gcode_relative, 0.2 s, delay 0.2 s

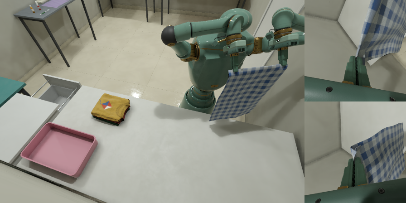R 431 -122 464, 70 0 -71, -71 -1 -70, 2. L 431 117 470, 70 0 -71, -71 -1 -70, 2. Base. Camera 968 -567 964, -62 5 -78, 12 99 -3

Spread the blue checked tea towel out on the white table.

T1 G91 G1 X0.0 Y0.0 Z0.0 A0.0 B0.0 C0.0 S0.0
T2 G91 G1 X0.0 Y0.0 Z0.0 A0.0 B0.0 C0.0 S0.0
